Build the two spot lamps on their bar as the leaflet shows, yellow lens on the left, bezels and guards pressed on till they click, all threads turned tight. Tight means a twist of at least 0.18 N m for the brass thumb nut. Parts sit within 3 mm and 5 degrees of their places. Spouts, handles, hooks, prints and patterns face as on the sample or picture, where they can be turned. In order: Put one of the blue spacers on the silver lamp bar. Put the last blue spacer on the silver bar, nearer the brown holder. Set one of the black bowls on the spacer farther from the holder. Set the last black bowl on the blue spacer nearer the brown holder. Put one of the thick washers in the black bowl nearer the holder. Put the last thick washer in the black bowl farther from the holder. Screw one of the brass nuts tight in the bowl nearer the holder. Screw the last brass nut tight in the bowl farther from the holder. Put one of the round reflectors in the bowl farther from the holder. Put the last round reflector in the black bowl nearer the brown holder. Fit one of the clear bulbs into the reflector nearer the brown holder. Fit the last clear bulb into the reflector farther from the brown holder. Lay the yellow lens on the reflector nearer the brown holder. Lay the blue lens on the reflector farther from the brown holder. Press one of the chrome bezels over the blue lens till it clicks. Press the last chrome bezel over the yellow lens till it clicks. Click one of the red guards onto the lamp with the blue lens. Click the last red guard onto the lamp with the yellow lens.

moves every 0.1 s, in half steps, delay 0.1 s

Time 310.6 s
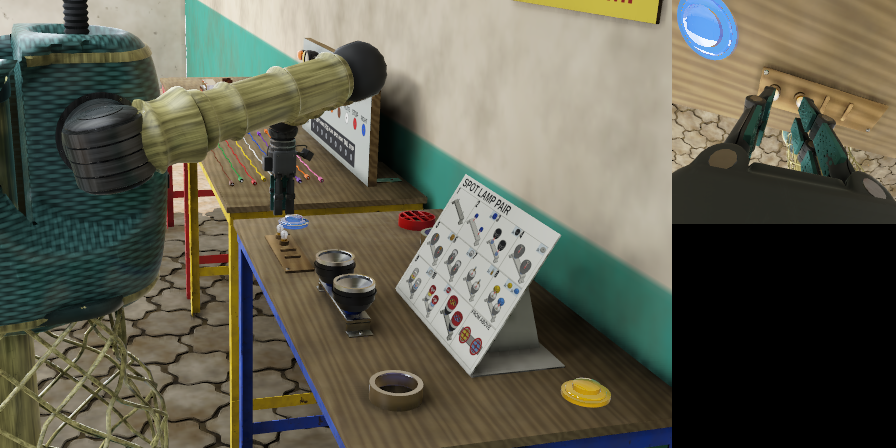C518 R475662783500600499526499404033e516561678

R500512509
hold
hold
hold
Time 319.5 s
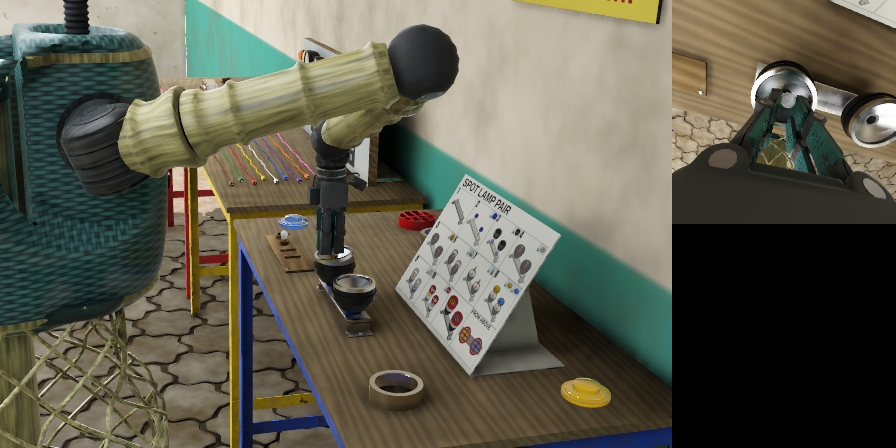C518 R506656693501600500526500403018e539544590

R481500495
hold
R497500499
hold
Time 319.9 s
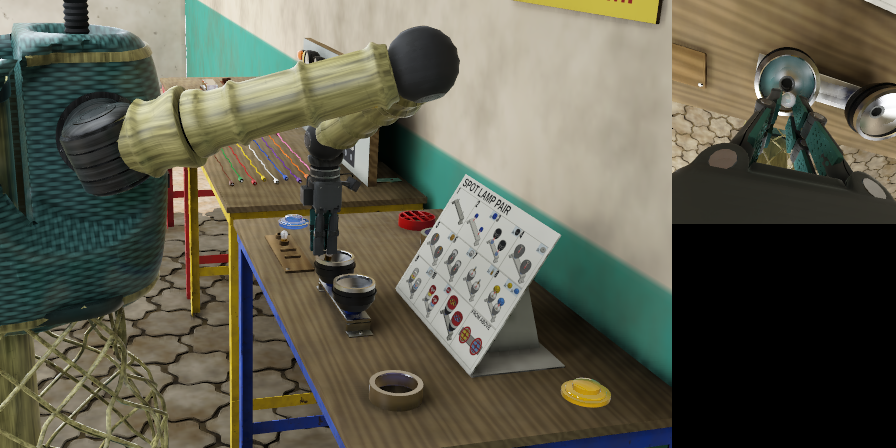C518 R503656692500600500526500403017e539545590

hold
R511500503
R519500505
R519504505
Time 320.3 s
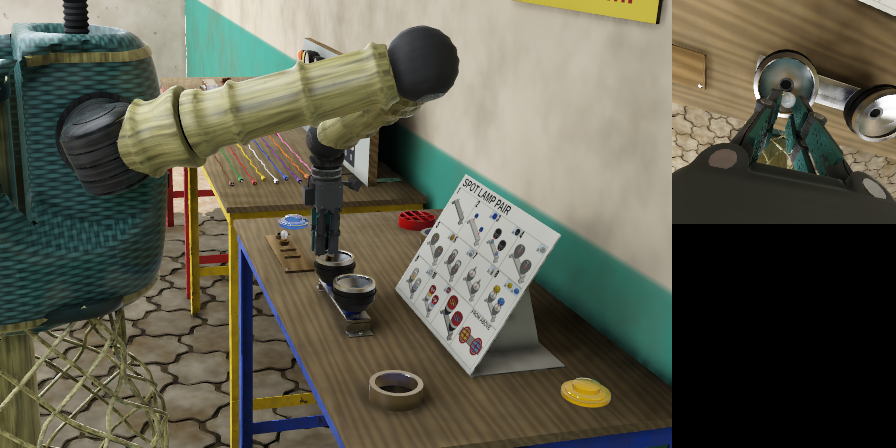C518 R505656693500600500526500403017e539545590

R515506503
R508504502
hold
hold
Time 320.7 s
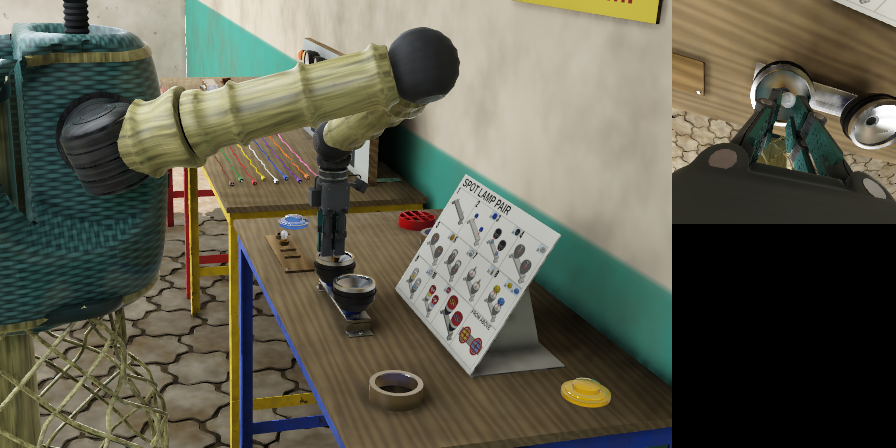C518 R507657693500600500526500403017e539545590

R500504500
R500508500
R499510503
R499508503
R494506501
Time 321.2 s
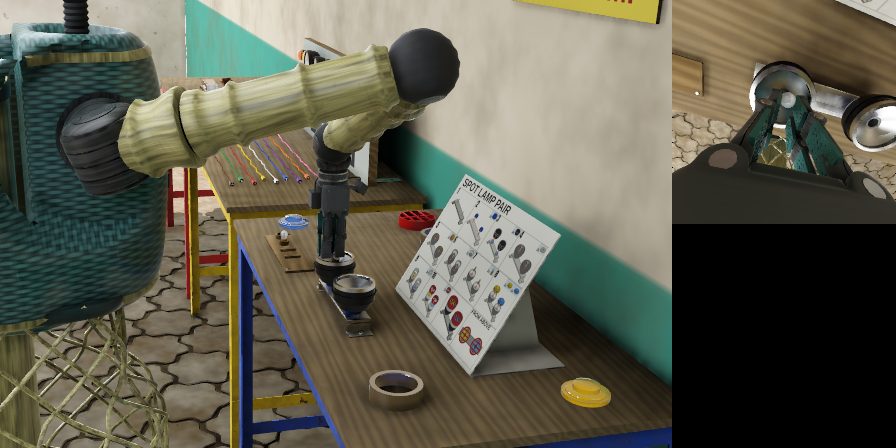C518 R507658693500600500526500403017e540546591

R492506502e502506503
Re503510501
R494504501
hold
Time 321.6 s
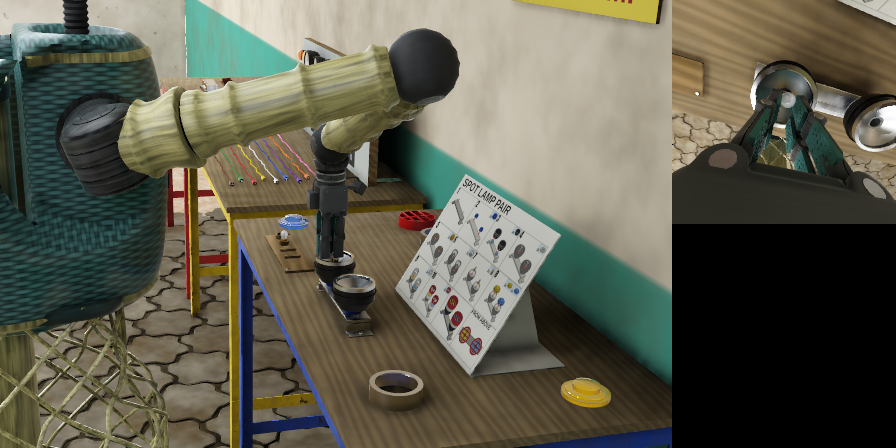C518 R507658694501600500526500403017e540546591

hold
R500506500
R502506499
hold
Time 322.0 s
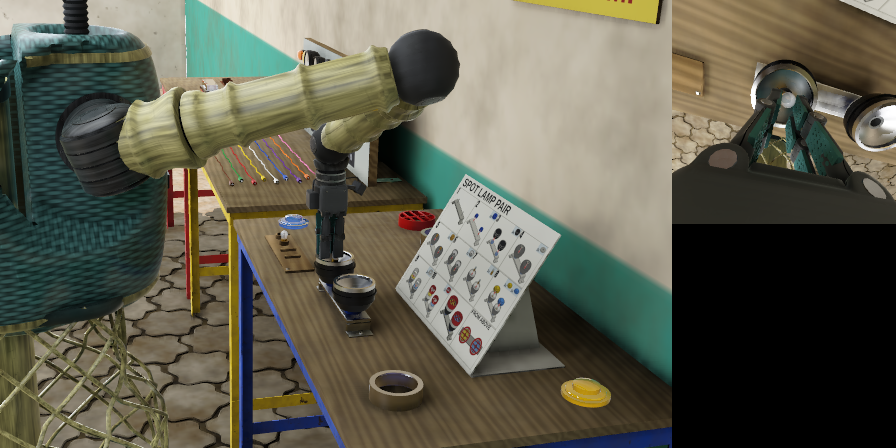C518 R507658694501600500526500404017e540546591

hold
hold
R501502497
R501500497
hold
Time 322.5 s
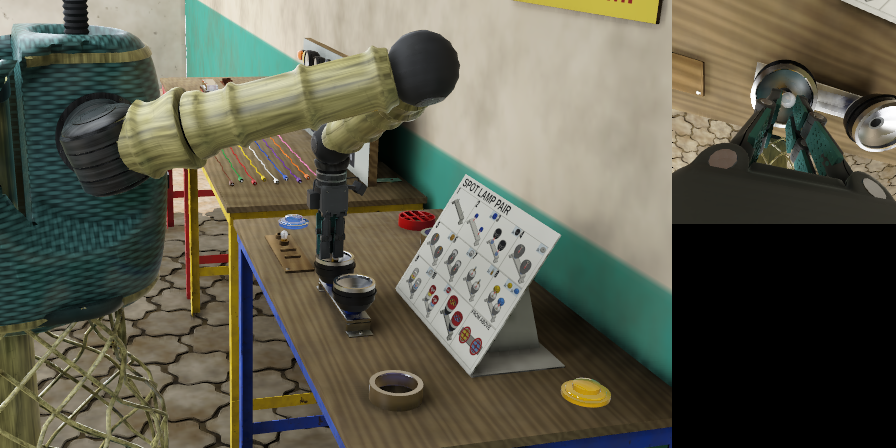C518 R507658693500600500526500404017e540546590

hold
R499502498
R499504498
R499506498
hold
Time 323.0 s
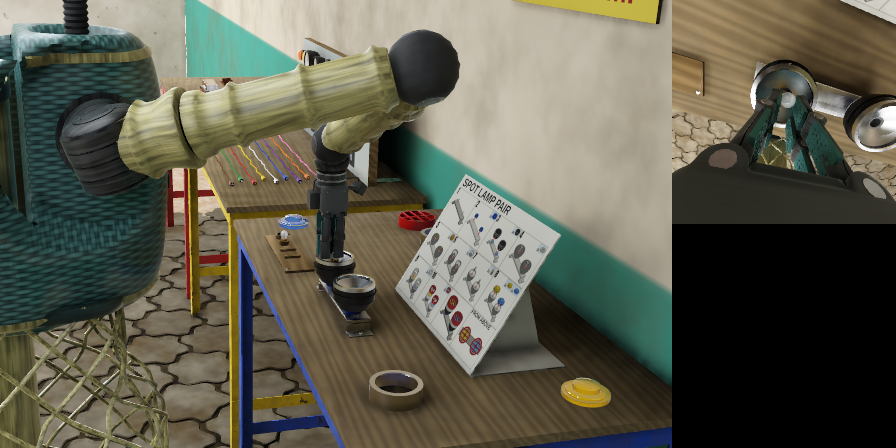C518 R507658693500600501526500404017e540546590

hold
R499502498
R500500500
hold
R500500500500500500510
R500500500500500500507
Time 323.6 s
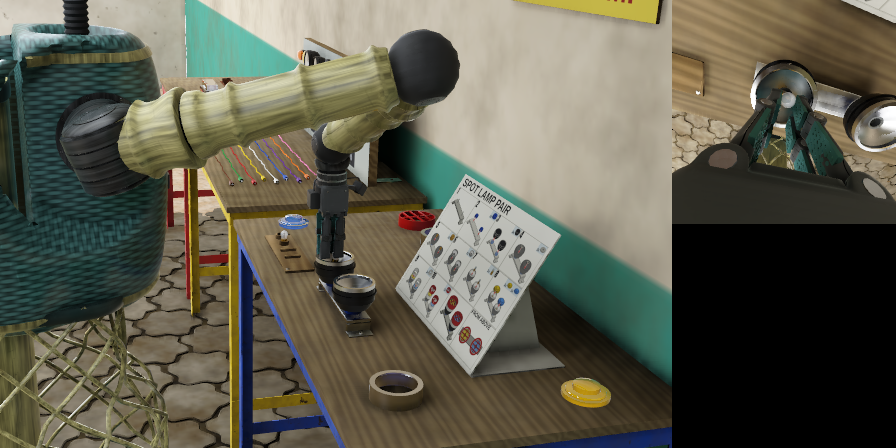C518 R507658693500600500526500404017e540546590

hold
hold
hold
hold
R508500502
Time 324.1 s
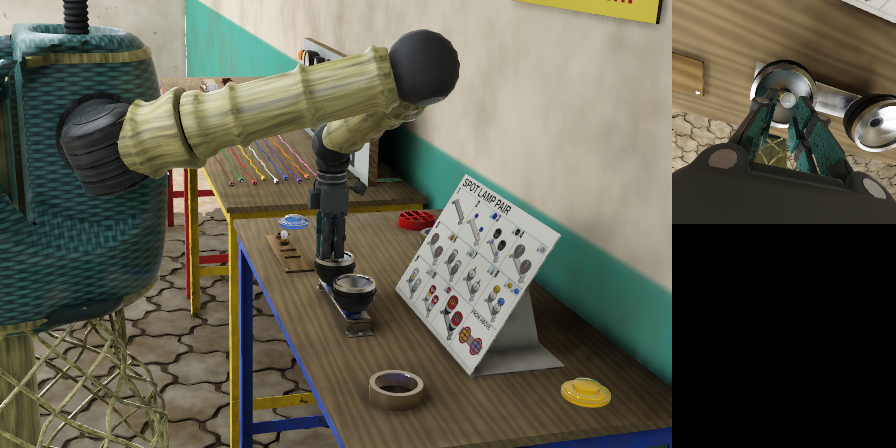C518 R507658693500600500526500404024e540546590

R516500505
R518500504
R514500504e503508496
R509500504
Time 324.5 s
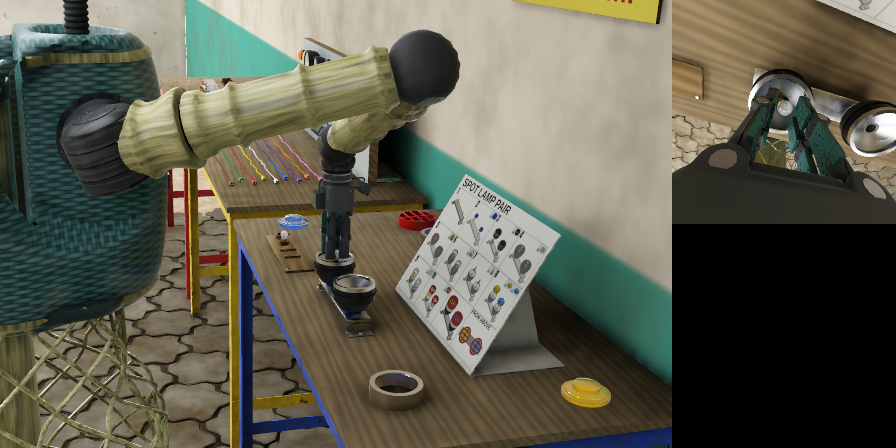C518 R510658694500600500526500404024e540546590

hold
hold
R498500501500500500485
hold
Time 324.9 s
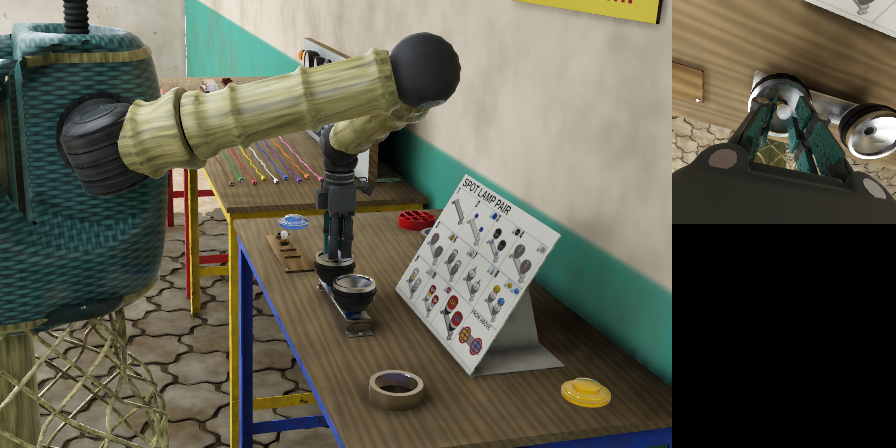C518 R511658694500600500526500404024e540547590

hold
hold
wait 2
R500500500500500500510
hold
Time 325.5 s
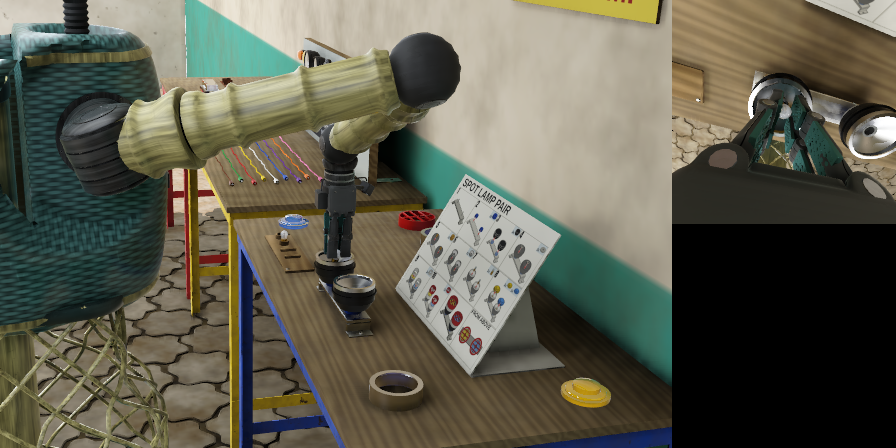C518 R511658694500600500526500403014e540547590

R498500501
R495500503
R492500507
R492498507499500498490
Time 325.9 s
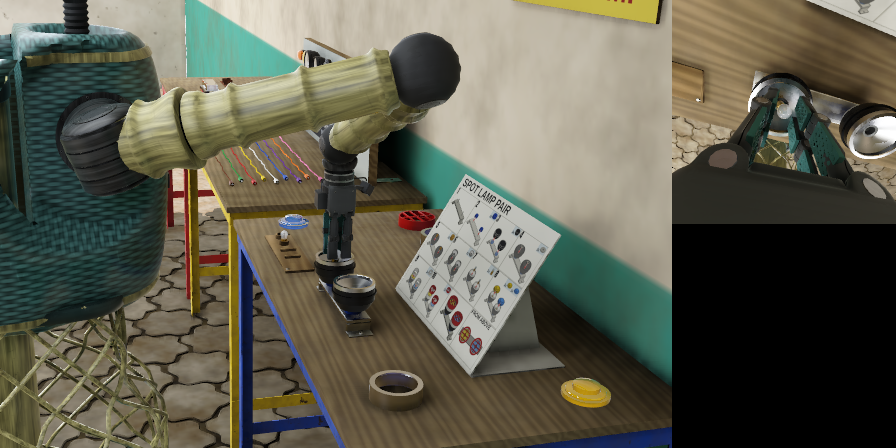C518 R510658695500600500526500403024e540547590

R494498506
R496500505500500500500
hold
R497502504
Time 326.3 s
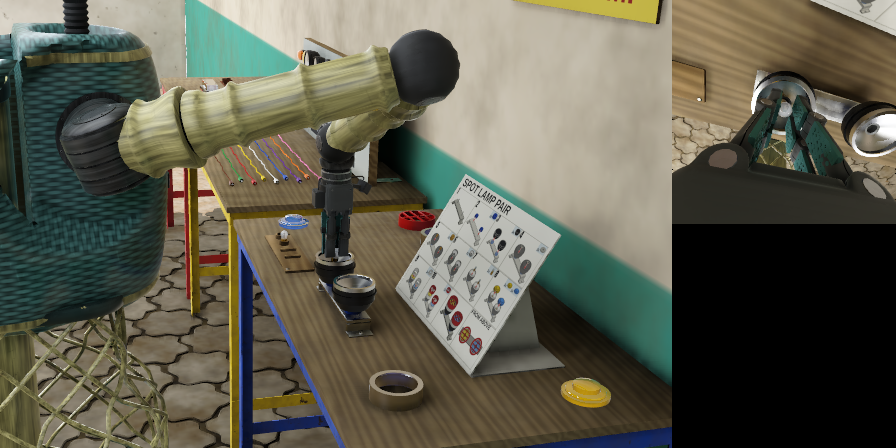C518 R510658695501600500526499403017e540546592

hold
hold
R501500502501500502491
R503500501
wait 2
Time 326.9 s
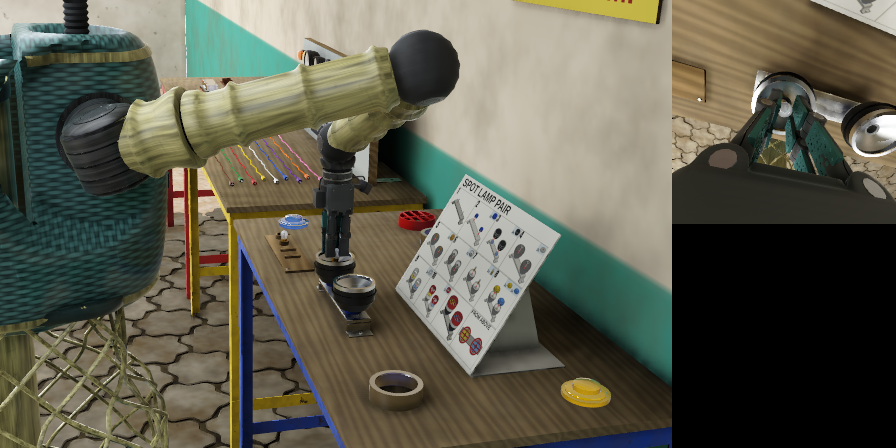C518 R510658695500600499526500403016e540546592

hold
R500502500
R500506500
R498508501
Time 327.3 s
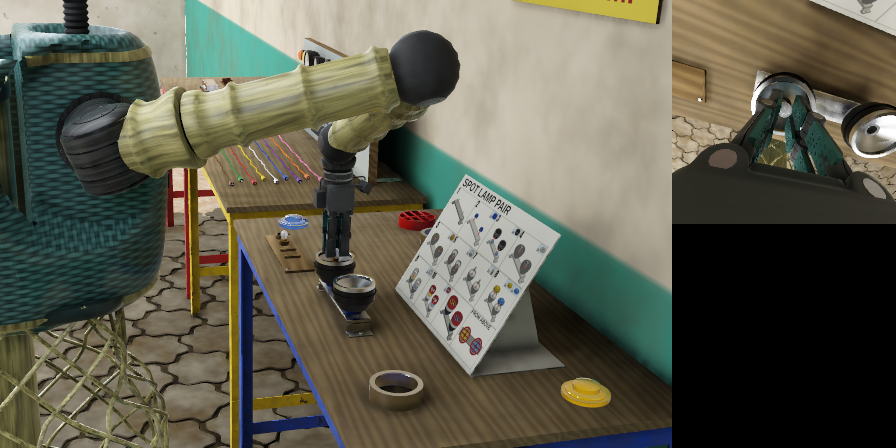C518 R510658695500600500526500403016e540546591

R498512501
R497516499
R497518499
R496522500
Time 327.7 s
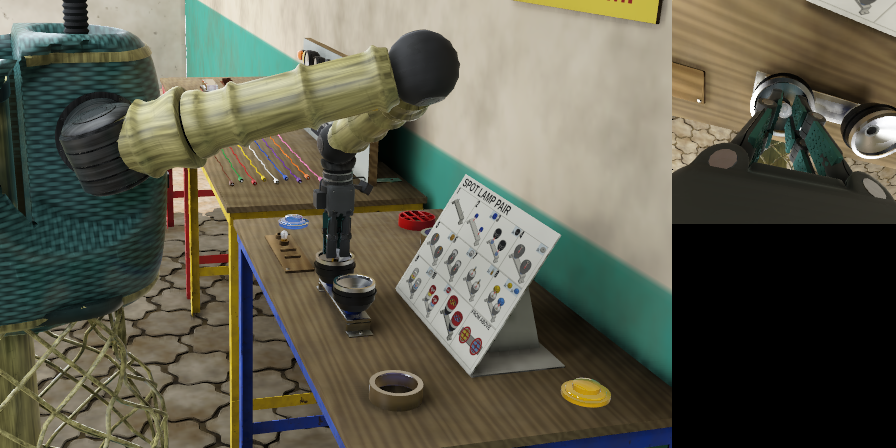C518 R510658695501600500526500403015e540546592

R496526500
R499500503500500500500
R497498502
hold
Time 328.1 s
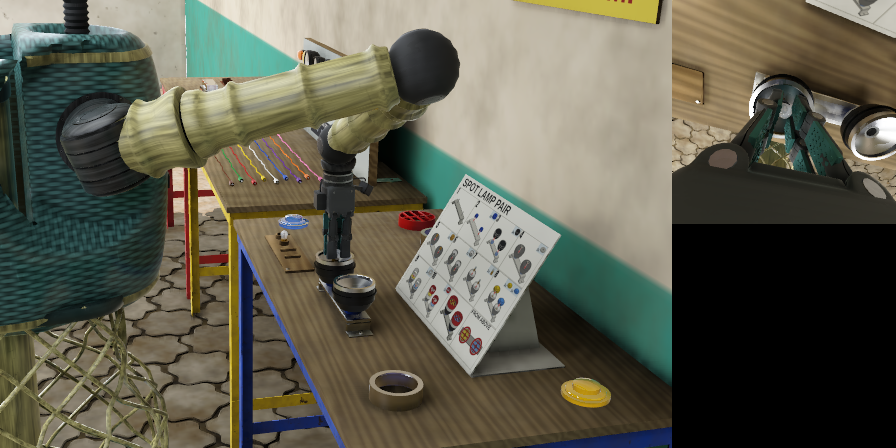C518 R511659695501600500526500403015e540546592

R497500502501500502500
hold
hold
R492498502501500502508
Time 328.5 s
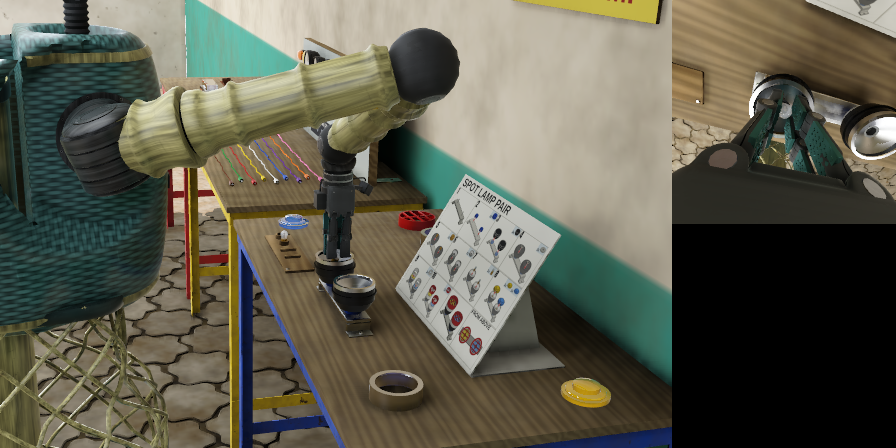C518 R511659695501600500526500403015e540546592

R490498503
R490498503
R492498502
R492500502
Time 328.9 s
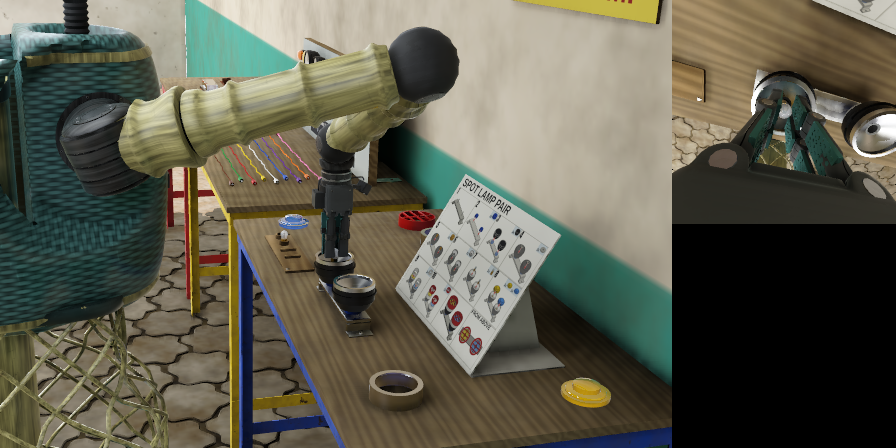C518 R509658695501600500526500403016e540545592

R492500502
hold
hold
hold
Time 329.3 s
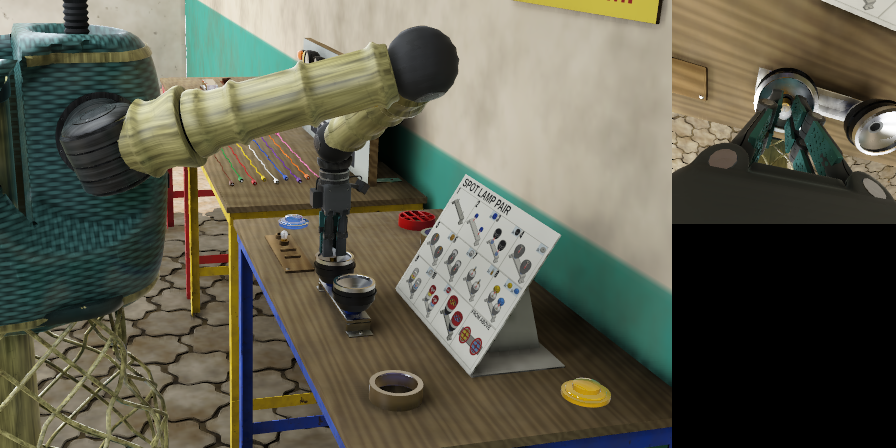C518 R508658695500600500526500403015e539545593

hold
R503500501
R503500501
R504500500
R504500500
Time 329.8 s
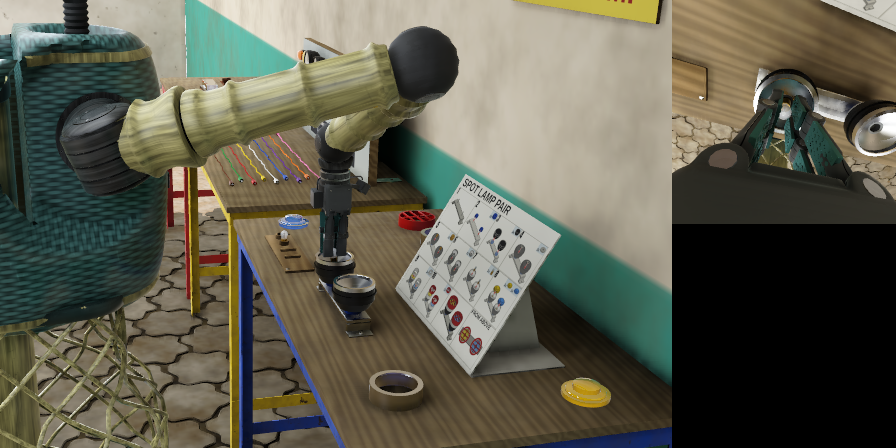C518 R509658696500600500526500403014e540545592

hold
hold
hold
R498502501
R498504501
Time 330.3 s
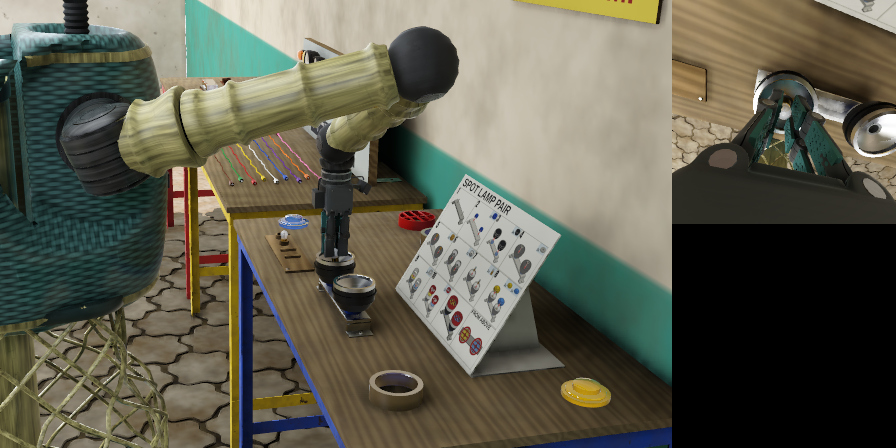C518 R509658695500600500526500403014e540545592

R498506501
hold
R500506500e503510498
hold
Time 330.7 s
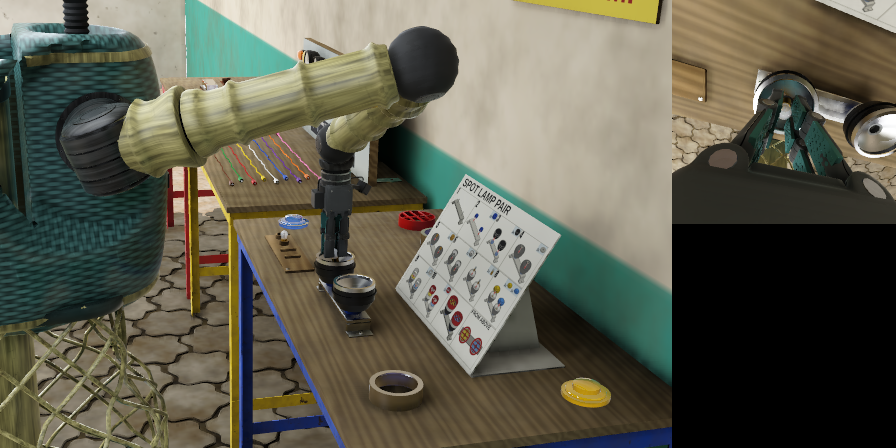C518 R509658695500600500526500403014e540545593

hold
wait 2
R503504501
R504504500
R506504499
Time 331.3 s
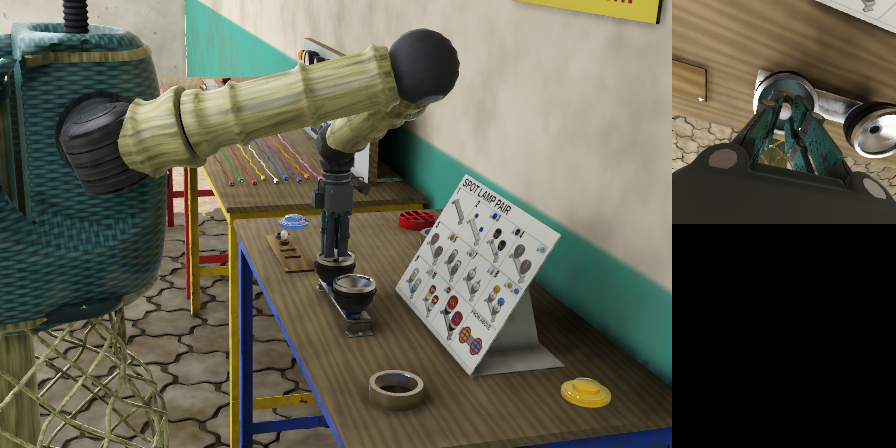C518 R509658695500600500526500403014e540546592

R507504501
R509504500
R507504501
hold
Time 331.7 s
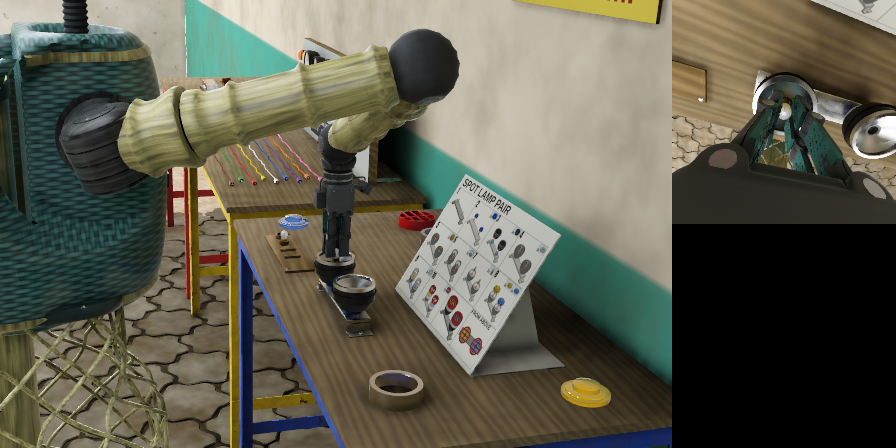C518 R510658695500600500526500403014e540546592

hold
hold
R500502500500500500504
R500500500
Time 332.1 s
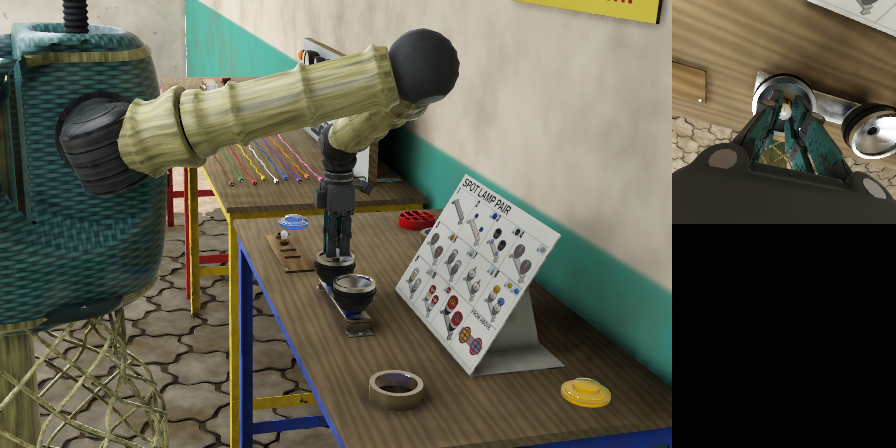C518 R510658695500600500526500403014e540546592

hold
hold
R500496500
R498494501
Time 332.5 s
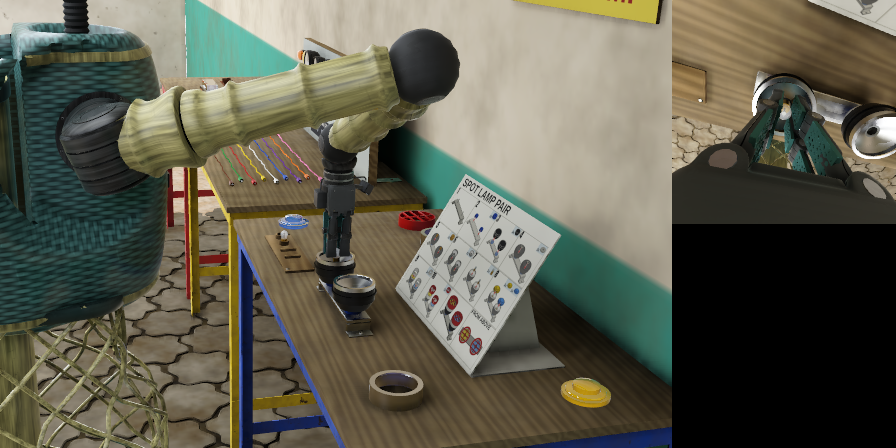C518 R510658695500600500526500403014e540546591

hold
hold
hold
R500502500
R500506500
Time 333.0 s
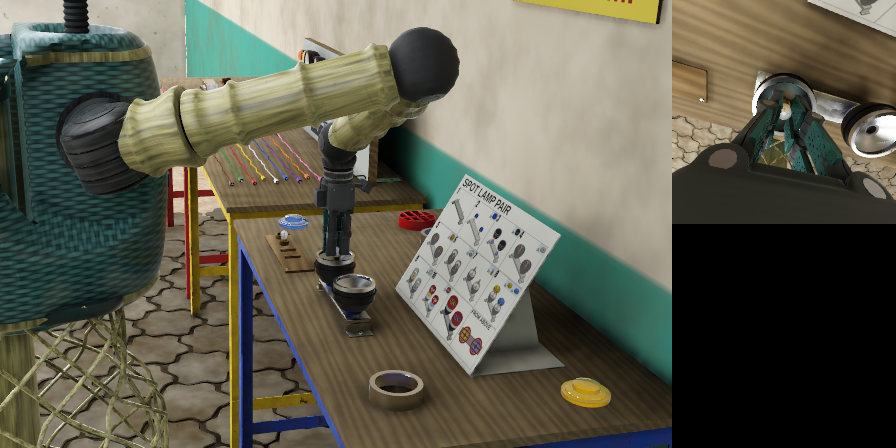C518 R510658696500600500526500403013e540545592

R500510500
R500510500
R500514500
R500520500e505518504
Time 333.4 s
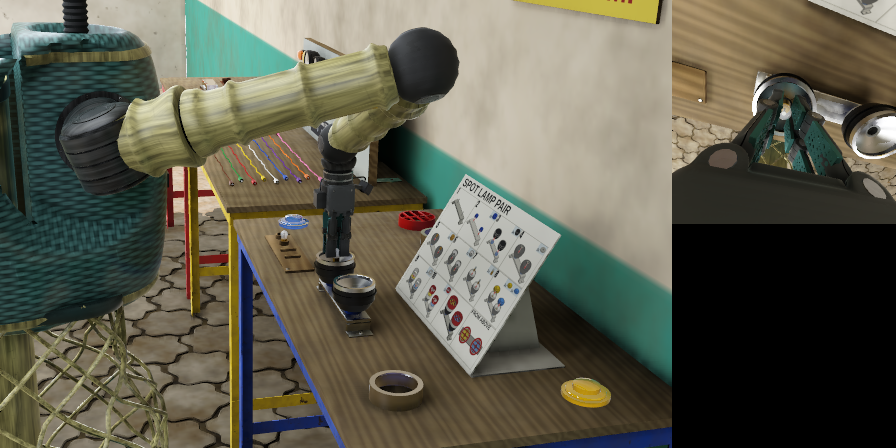C518 R510658695500600500526500403013e540545592

R502522499
R502520499
R502514499
R502514499499500498500
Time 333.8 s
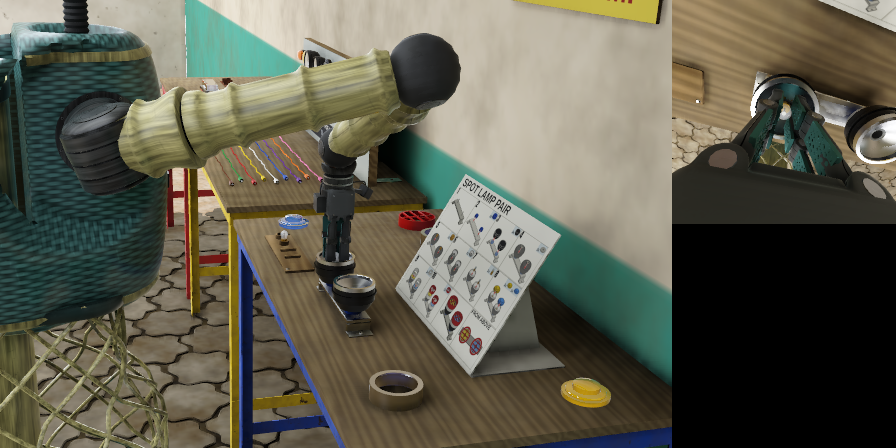C518 R510661695500600501526501403013e540548592

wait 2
R502516499
hold
R503518501
hold
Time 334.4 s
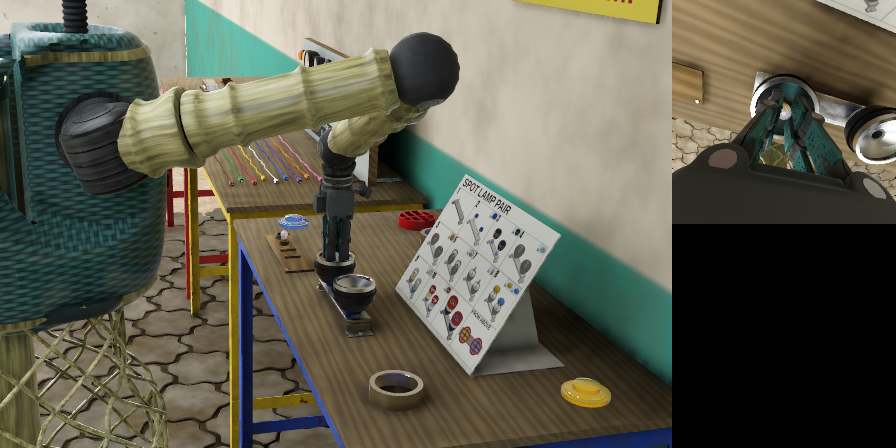C518 R510661695500600501526501404013e540547592

hold
R502508499
R502502499
R500500500
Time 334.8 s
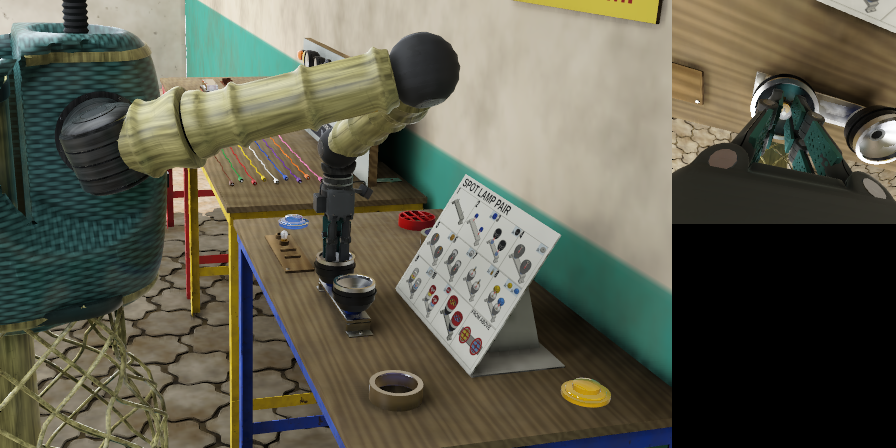C518 R510661696500600500526500404013e540547592

R500500500499500498510
R500500500500500500508
hold
hold
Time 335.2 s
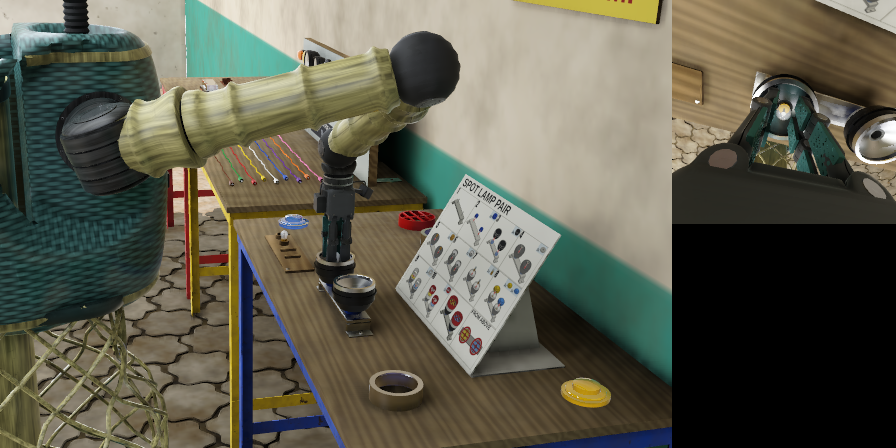C518 R510661695500600500526500403021e540547592

hold
hold
R498480501e497492495
R498458505e493480495
R489440526e490468515
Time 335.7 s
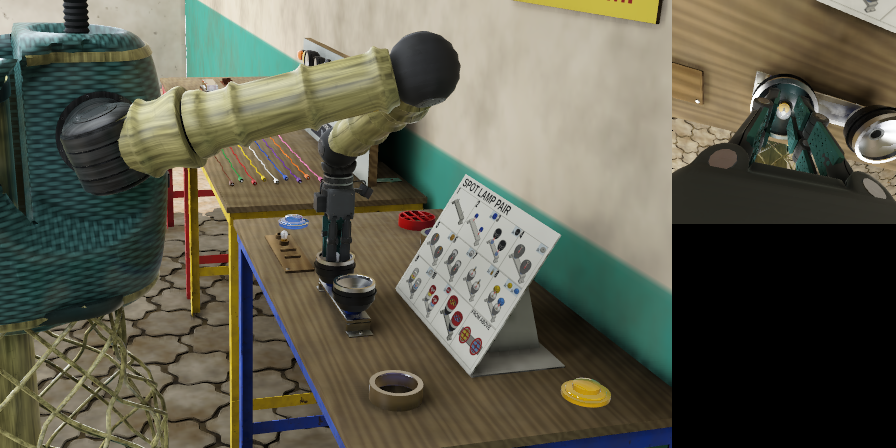C518 R510659696500600500526500403022e540546592

R477434554499500498500e490466544
R463452587e490474585
R455476609500500500512e490488613
R450498619e488502628
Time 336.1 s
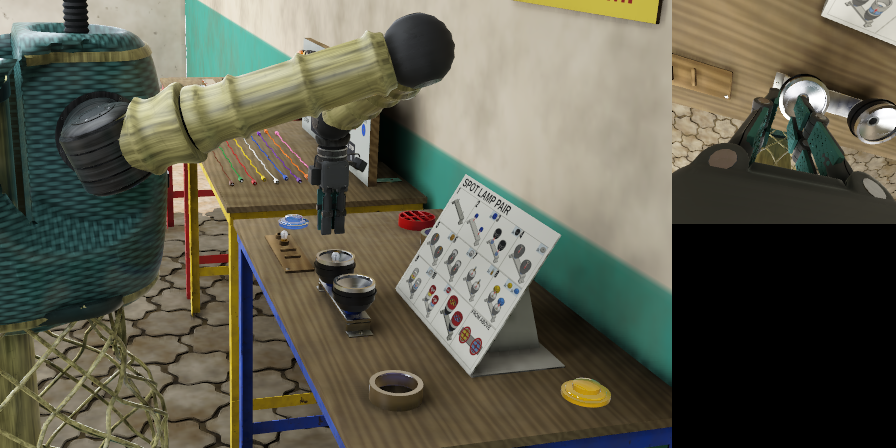C518 R506647706500600500526500403022e538540601

R450510619500500500500e485512630
R449520618e482524629
R450528617e478530625
R452532616e471532621
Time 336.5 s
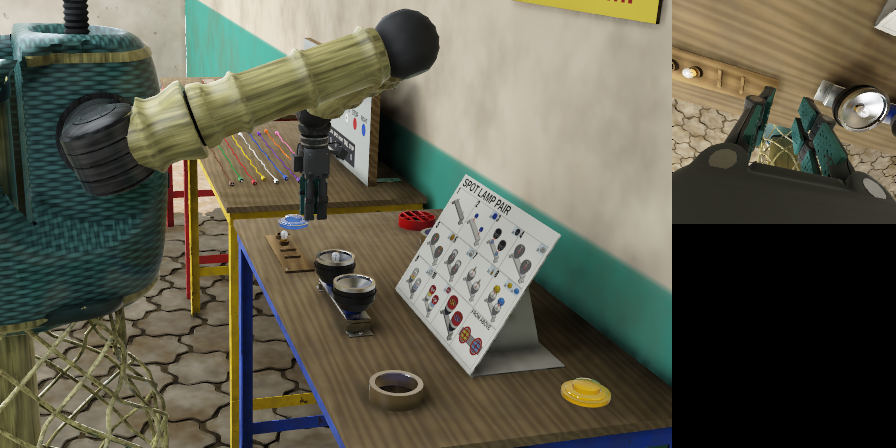C518 R495648732500600499526499404034e535542629

R451536614e467536617
R453538613e462540613
R454540608e458542606
R462538592e462542588
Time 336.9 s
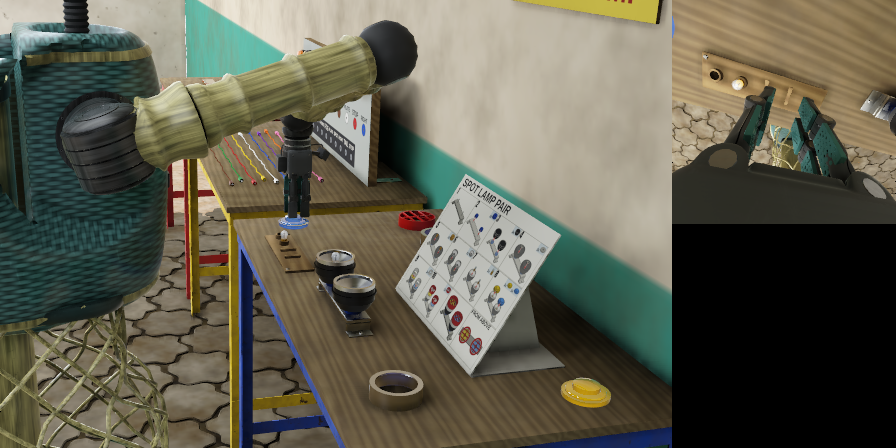C518 R485655757500600499526499404034e528549655

R470536574e467536569
R482532546e479528544
R490528524
R500516509
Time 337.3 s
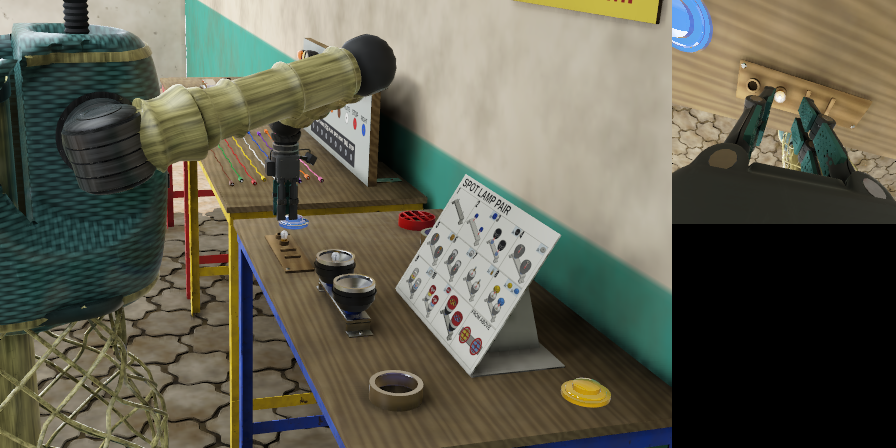C518 R478663773500600499526499404034e521557671

hold
R500500500
hold
R500502500
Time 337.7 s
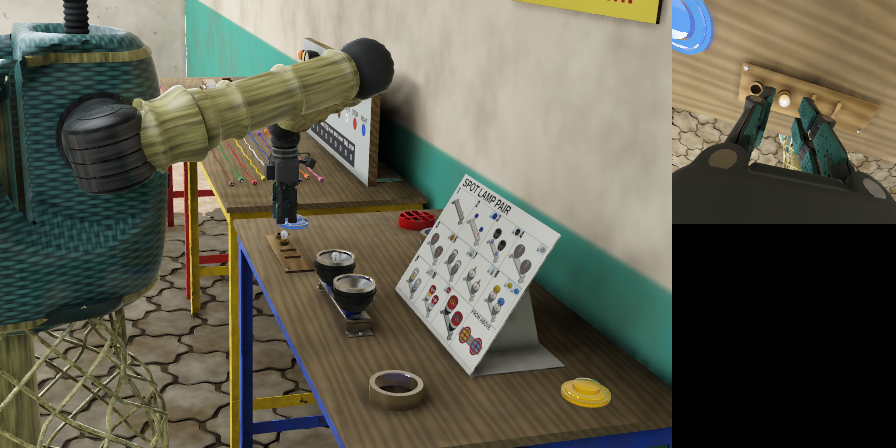C518 R478665774501600500526500404034e520558672

R501514497
R501526497
R499536498e501524506
R500540500e503530505
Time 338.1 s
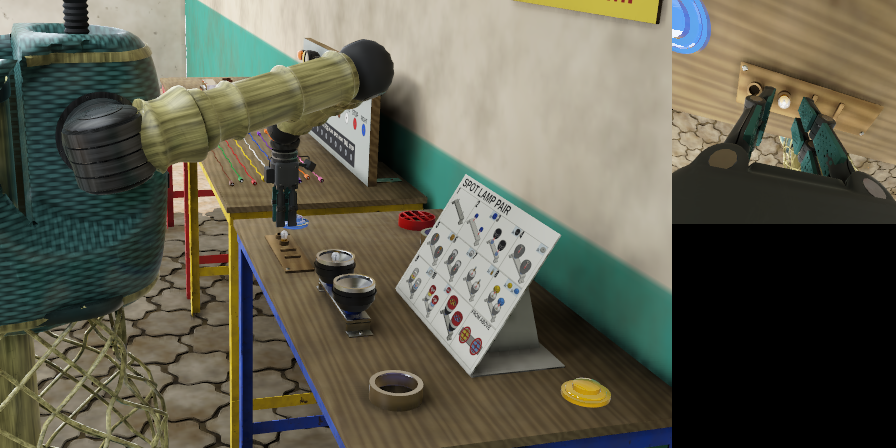C518 R478668774501600500526500404034e520560672

R500534500e501526506
R500522500e498512505
R500510500
hold
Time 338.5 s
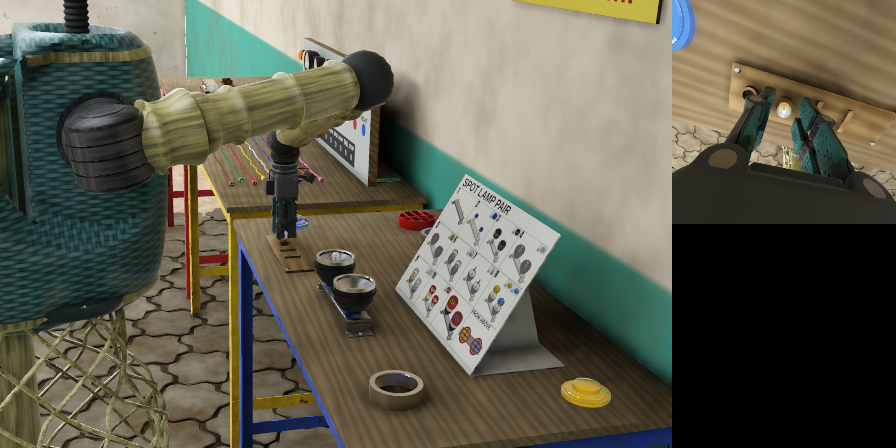C518 R478675774500600500526500404034e520565674

hold
R500500500498500501476
hold
hold
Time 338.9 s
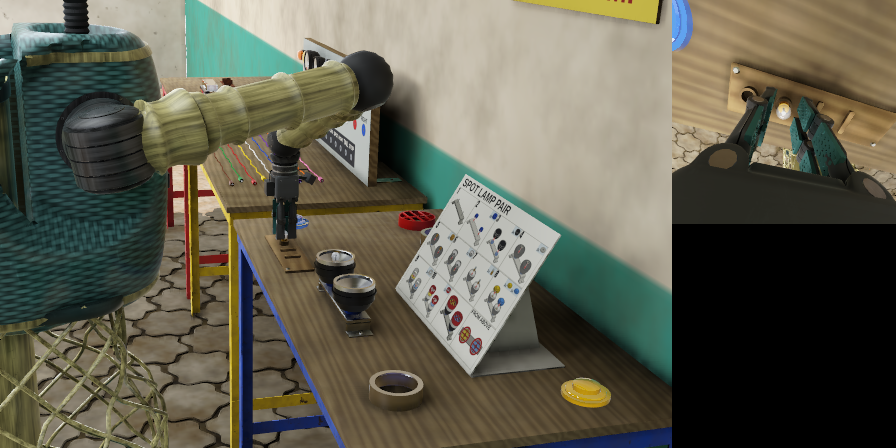C518 R478675774500600499526499404022e520565674

hold
hold
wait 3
R499480498
R502460495
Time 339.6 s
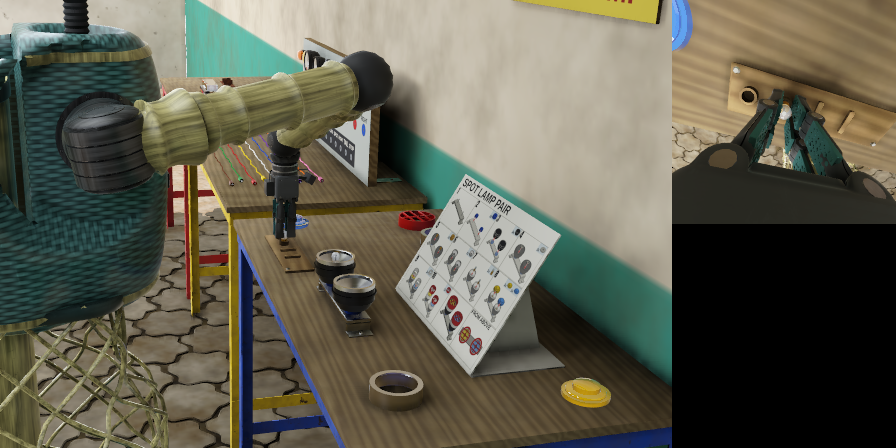C518 R478675774500600499526499404014e520565674

R511442474e516460463
R521436447e531458440
R532442418e540452416
R539456396500500500500e542452403
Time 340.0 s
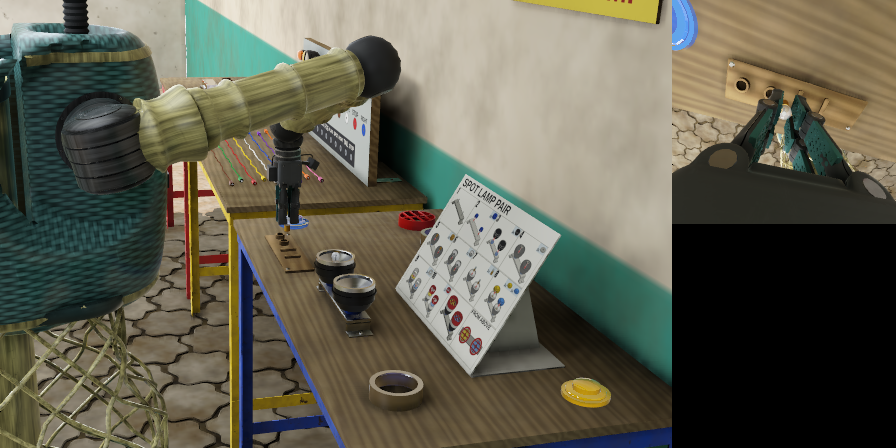C518 R481663766500600500526500404014e523557667

R541468388e542458394
R543472387e539464389
R543474384e536470384
R543474384498500501500e529468383
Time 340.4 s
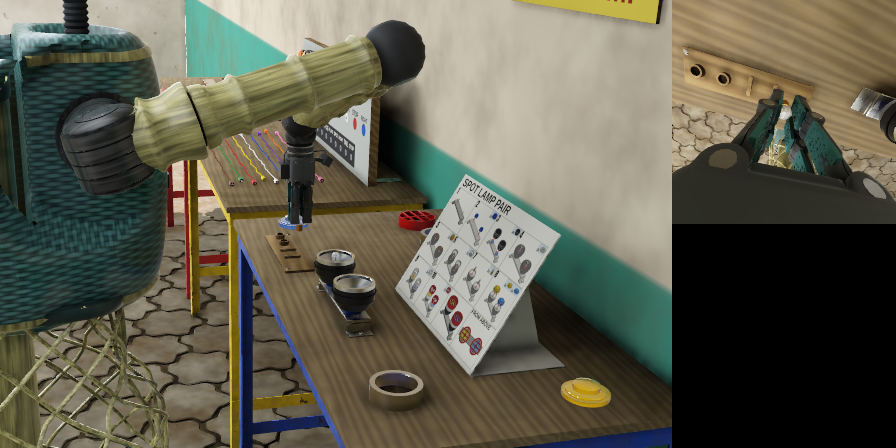C518 R490656742501600501526501404014e532547644

R543476384e524472382
R543476384e519476377
R543478384e514480373
R545480383e507486373
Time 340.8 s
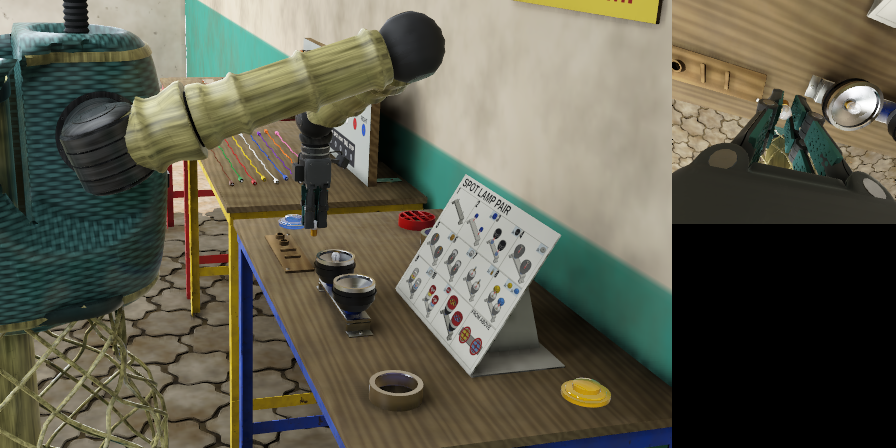C518 R498651721500600501526501404014e537541618

R544484382e501490369
R544488382e494490366
R545492383e490498366
R543498384e485506369
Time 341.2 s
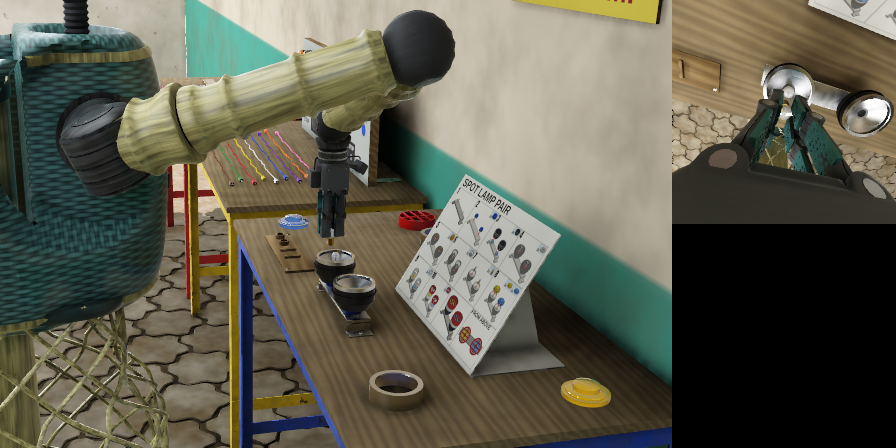C518 R508647692500600501526501404014e537539590

R543504384e478512370
R542508390e474516375
R536512404e474520395
R529516424e479520420
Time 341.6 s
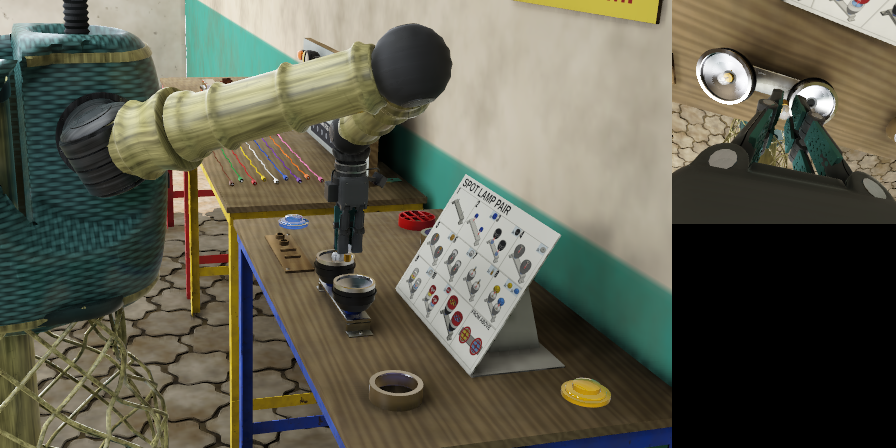C518 R517647669500600501526501404014e533541561

R519520453
R511520474
R504512491
hold
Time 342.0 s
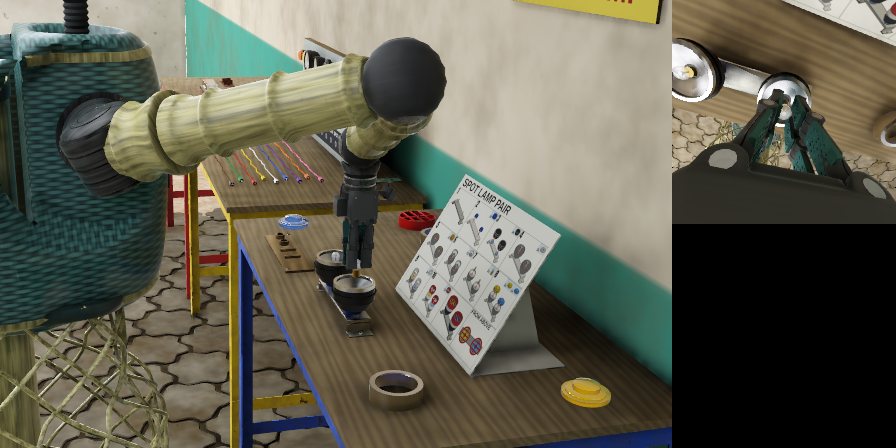C518 R521651659500600500526500404014e529545549

hold
R497514499497500499500
R496526500496500497500
R494530501
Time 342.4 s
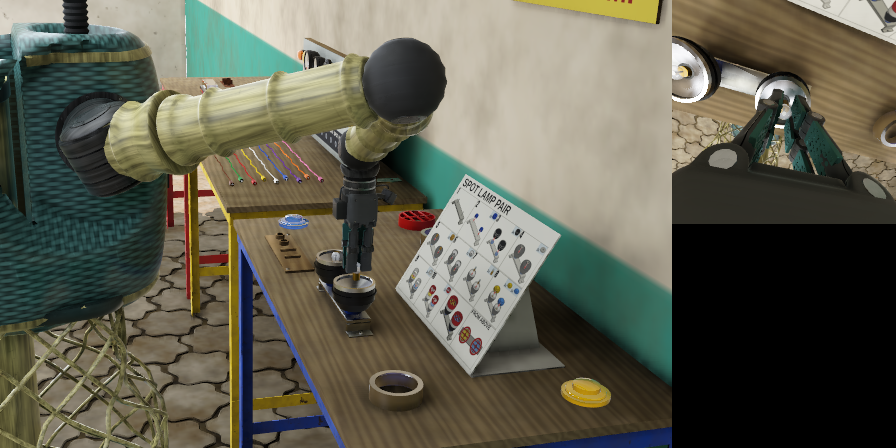C518 R520653659500600499526499404014e530545550

R497524502497500499500e510514513
R497520499
R500518500
R498516501
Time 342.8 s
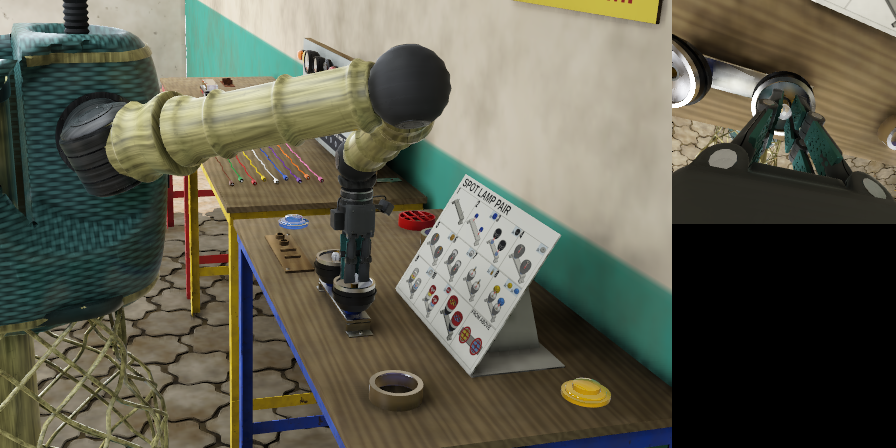C518 R520659659501600497526497404014e532547553

R498516501
R500518500
R500518500
R500516500
